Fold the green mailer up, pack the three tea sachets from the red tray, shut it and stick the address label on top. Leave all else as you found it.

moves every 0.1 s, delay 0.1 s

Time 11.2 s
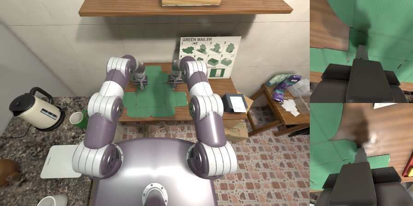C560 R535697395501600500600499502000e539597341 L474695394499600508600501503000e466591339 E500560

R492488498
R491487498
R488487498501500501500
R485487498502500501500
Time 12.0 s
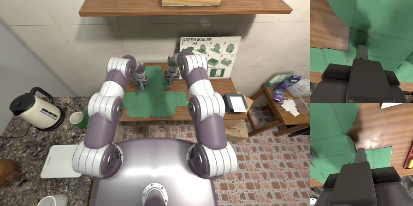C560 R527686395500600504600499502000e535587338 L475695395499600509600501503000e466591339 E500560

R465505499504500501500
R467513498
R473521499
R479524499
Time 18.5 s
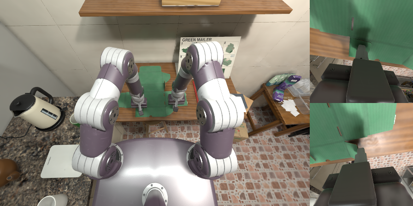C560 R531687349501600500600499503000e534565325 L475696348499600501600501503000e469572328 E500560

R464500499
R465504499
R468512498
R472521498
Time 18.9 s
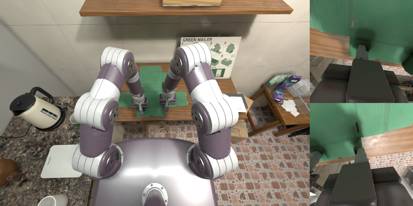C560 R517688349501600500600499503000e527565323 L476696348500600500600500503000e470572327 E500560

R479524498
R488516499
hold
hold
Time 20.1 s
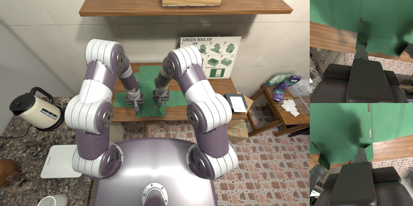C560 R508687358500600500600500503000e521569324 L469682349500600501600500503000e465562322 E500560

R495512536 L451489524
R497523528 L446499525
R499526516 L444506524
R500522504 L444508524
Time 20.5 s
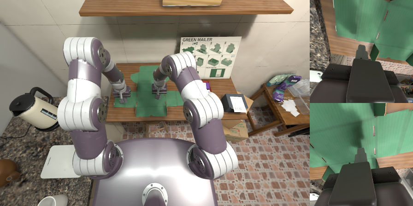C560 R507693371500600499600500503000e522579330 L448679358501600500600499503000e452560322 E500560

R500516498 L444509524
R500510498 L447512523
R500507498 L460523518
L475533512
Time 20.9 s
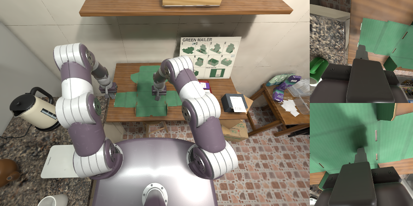C560 R507698373500600501600500503000e521585333 L426684368501600500600499503000e437569328 E500560

L489532506
L497524502
L500516500
L500511500
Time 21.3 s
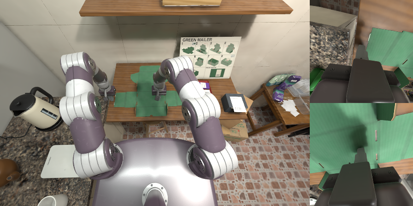C560 R507697373500600500600500503000e521585333 L422696371500600500600500503000e433581333 E500560

L500506499
hold
R500507498
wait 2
L502503500
L505502501
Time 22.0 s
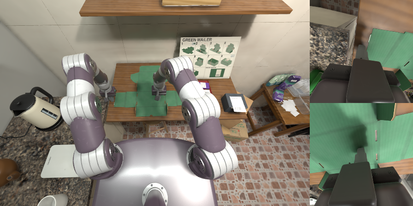C560 R507697373500600500600500503000e521585333 L421698371500600500600500503000e432583334 E500560

L508501501
L509501501
L506500501
hold
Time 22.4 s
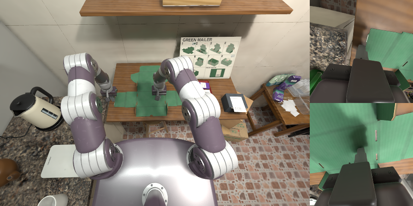C560 R507697373500600500600500503000e521585333 L424698371499600500600501503000e434582334 E500560

L502498501
L503494501
L503490500
L504488500
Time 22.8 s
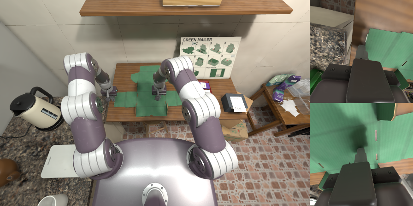C560 R507697373500600500600500502000e521585333 L424697371499600500600501503000e434582334 E500560

L506486500
L509484500
L513483500
L517484500
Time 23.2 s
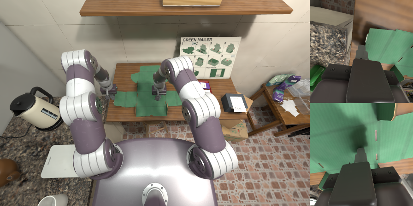C560 R507697373500600500600500502000e521585333 L425691371499600500600501503000e436577332 E500560

L521485500
L525487500
L526492500
L526498500
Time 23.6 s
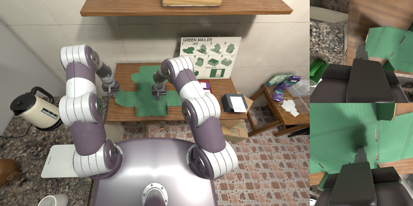C560 R507697373501600501600499502000e522585334 L431683372498600501600502503000e441571331 E500560

R502501501500500500510 L490499502501500501500
R501500500500500500505
hold
hold
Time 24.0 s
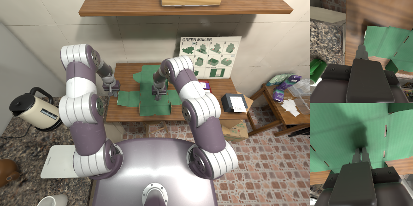C560 R507697372500600500600500503005e521584332 L431683371498600501600502503000e440571329 E500560

hold
R502504499 L497507499499499499500
R502507499 L493517500499498498500
L495522501
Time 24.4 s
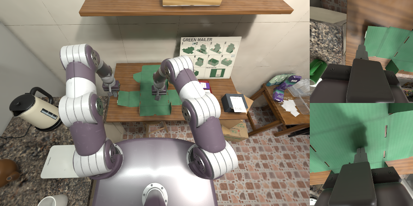C560 R507697373500600501600500502000e521585332 L431684371498600500600502503000e440572330 E500560

L500520501
L505512501
L509503500
L508495500
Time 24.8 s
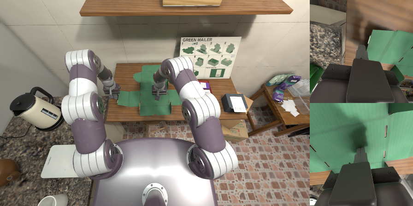C560 R507697373500600500600500502000e521585333 L430692372500600500600500504000e439578333 E500560

L507491500
L510488500
L514486500
L519485500500500499500
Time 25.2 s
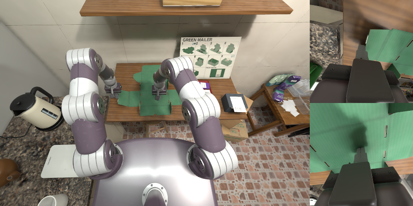C560 R507697373500600500600500502000e522585333 L433689372499600500600501504000e441576333 E500560

L523486500
L524491500
L524495501
L522496501
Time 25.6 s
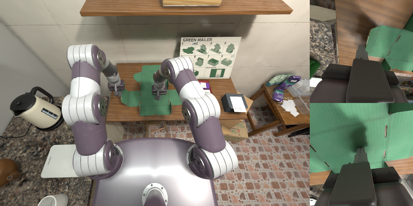C560 R507697374500600501600500502000e521585333 L441684373500600500600500504000e446571331 E500560

L521498501
L521502501
L522505501
L523509500
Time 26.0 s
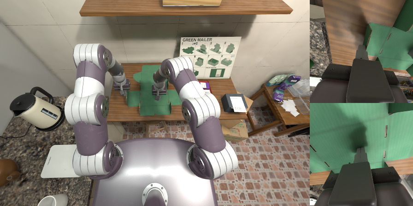C560 R507697373500600500600500502000e521585333 L449683373500600500600500504000e451571331 E500560

L524512500500500500500
L522516500
L519518500
L515518500
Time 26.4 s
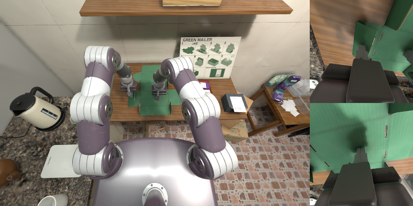C560 R507697373500600500600500502000e521585333 L458688373500600500600500504000e457574333 E500560

L511517500
L506510500
hold
L501500500
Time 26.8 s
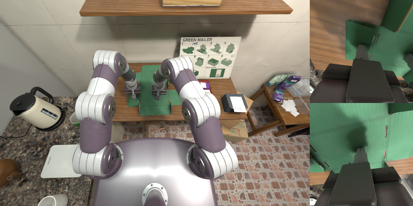C560 R507697373500600500600500502000e521585333 L463695373500600500600500504000e460580335 E500560

hold
L501497500
L499484500
L496470500
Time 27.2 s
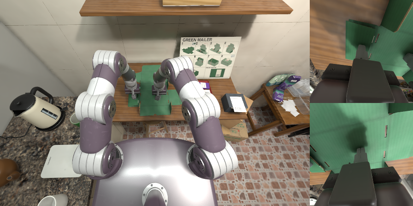C560 R507697373500600500600500502000e521585333 L463694373500600500600500504000e460579335 E500560

L490463500
L484463500
L474468499
L467478499
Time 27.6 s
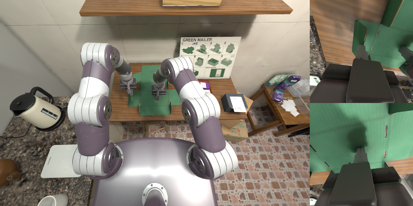C560 R507697373500600500600500502000e521585333 L457679374500600500600500504000e456569330 E500560

L468501499
L474523499
L487539499
L498544499
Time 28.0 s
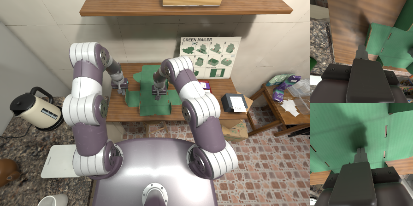C560 R507697373500600500600500503000e521585333 L445682373501600500600499504000e449569330 E500560

L503537500
L503526500
L502517499
L501511499
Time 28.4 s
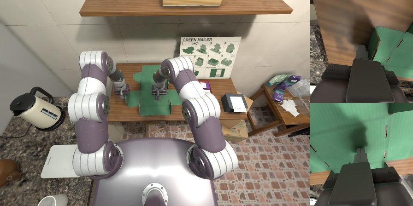C560 R507697373500600500600500502000e521585333 L445696373500600499600500504000e448580335 E500560

L501505500
hold
hold
L506501501
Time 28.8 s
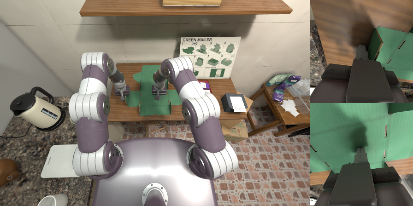C560 R507697374500600501600500502000e521585334 L445698373500600500600500504000e448582336 E500560

L511499501
L510499500
L506498500
L503494500
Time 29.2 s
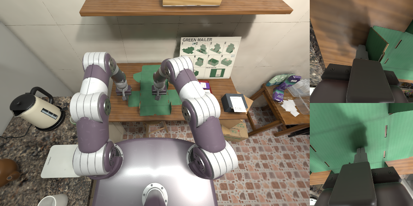C560 R507697373500600500600500502000e521585333 L448697373500600500600500504000e450582336 E500560

L502489500
L503485500
L505483500
L507482500
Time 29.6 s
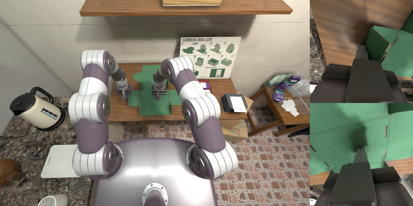C560 R507697373500600500600500503000e521585333 L449693373500600500600500504000e450579334 E500560

L508482501
L511481501
L514481501
L517482501
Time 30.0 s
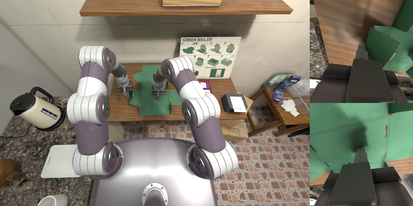C560 R507697373500600500600500502000e521585333 L452685373500600500600500504000e452573332 E500560

L519484501
L521486501
L521489501
L515494501
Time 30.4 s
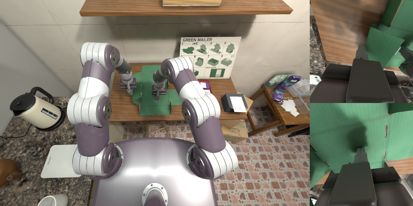C560 R507697373500600500600500502000e521585333 L460679373500600500600500504000e457569330 E500560

hold
hold
hold
L485502499
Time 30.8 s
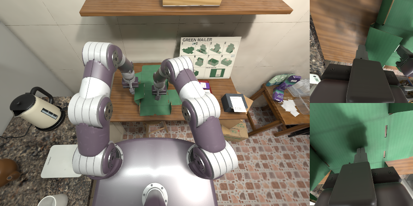C560 R507697373500600500600500502000e521585333 L462678374500600500600500504000e459568329 E500560

L470503499
L462496499
L464486498500501500500
L482471499500505500500
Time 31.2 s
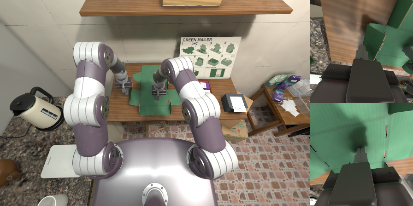C560 R507697373500600500600500503000e521585333 L450677373501600500600499504000e452568329 E500560

R503505499 L504462500500512501510
R510495501 L523470501500526501507
R518482504500499500500 L533485501500539500500
R526475507 L538494501500546500505
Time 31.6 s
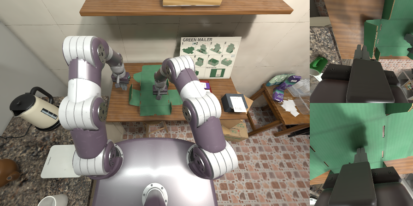C560 R510696373500600500600500503000e522584333 L452665373500600500597500477004e452560323 E500560

R533476505500499500500 L538496500500547500519
R541485502 L542499499500547500500
R547493502 L546502501500547499526
R551498502 L553508502500547499500
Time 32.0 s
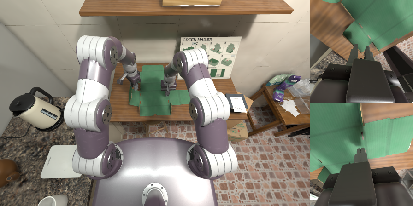C560 R524688375500600500600500504000e531577332 L469664373500600500560500420037e461560323 E500560

R552499502 L555514503500544499518
R551499501 L545529502501533499500
R551498501 L531544501501519499513
R550498502 L518554500500508499500
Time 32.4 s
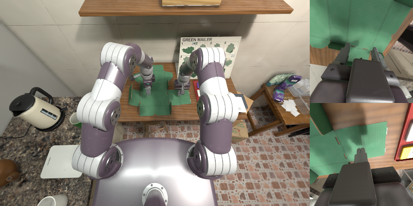C560 R546688376500600500600500504000e544575333 L489674375500600500508500400079e472567325 E500560

R549500502 L510556499
R543510501 L504544499
R534519501 L500529499
R518522500 L499517499
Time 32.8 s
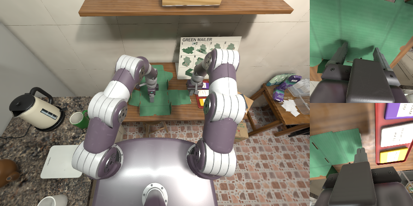C560 R565690377500600500600500504000e557578333 L494694375500600499504499400080e477584331 E500560

R505520499 L498512499
R498516499 L498506499501500500500
R498512500
hold
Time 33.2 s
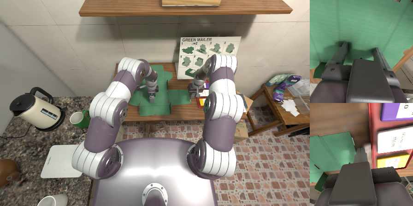C560 R568698378500600500600500504000e560585336 L494697376500600501504501400079e478587333 E500560

R499505501 L498505498
hold
hold
R495504500500499500500
R491503500
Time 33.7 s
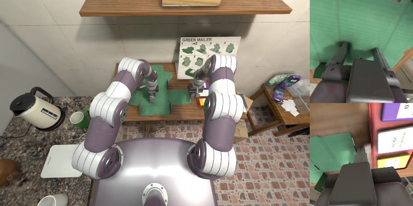C560 R568698378500600500600500504000e560586337 L494697376500600501504501400079e478587334 E500560

R491502500
hold
R495500499499499501500
R496497499
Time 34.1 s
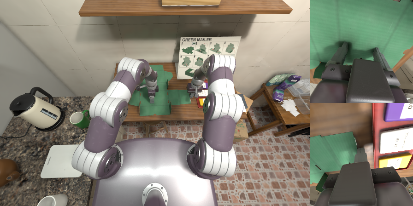C560 R567698378501600501600499505000e558585337 L494697376500600501504501400079e478587333 E500560

R496492499
R495487499
R492485499500500500500
R490484499
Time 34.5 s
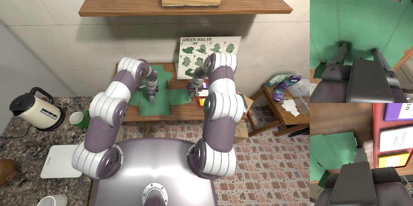C560 R566695377500600500600500505000e558583335 L493697376500600501504501400079e477587333 E500560

R487483498
R484483498
R480484498
R477485498
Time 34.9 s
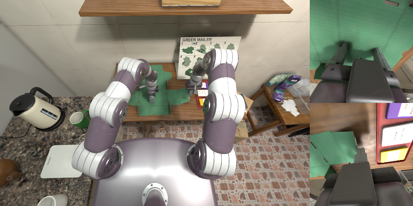C560 R561688377501600500600499505000e555577334 L493697375500600501504501400080e478587333 E500560

R508504500500500500500 L499500499500500500500
L499499499500500500500
L500500500
R500499499
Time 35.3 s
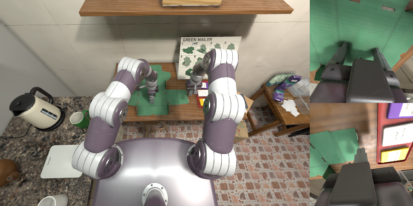C560 R562689377500600500600500505000e555577333 L494697375500600500504500400080e478586332 E500560

hold
R499501499 L498498498
R502508500 L497495499500499500500
R503514501 L495494499500498500500
